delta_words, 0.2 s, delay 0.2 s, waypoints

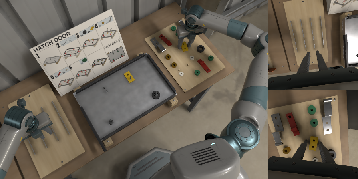R 282 1155 730, 0 100 0, 97 0 24, 49. L -384 1032 207, 0 100 0, 84 0 54, 26. Base. Camera 1169, 0 93 37, 100 0 0

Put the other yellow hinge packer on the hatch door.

R down 1 tipaway 0 close 40 L right 0 tipaway 0 B500500500
